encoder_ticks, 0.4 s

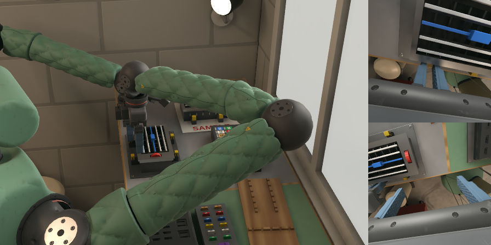R joints 116 30 -97 126 -68 82 -48, 529 18 171, 0 0 -100, -64 -77 0, 110. L joints 110 49 -110 122 99 -79 30, 645 177 48, 0 0 -100, -64 -77 0, 13. Torso joints 459. Base. Camera -450 -1016 1127, 64 55 -54, 66 -75 1
3369,2389,941,3478,1269,2981,1506,110,3304,2601,794,3434,3170,1148,2393,13,459,0,0,2048

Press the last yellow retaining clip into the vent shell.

3371,2390,942,3481,1269,2981,1508,110,3304,2602,795,3437,3168,1148,2396,0,459,0,0,2048
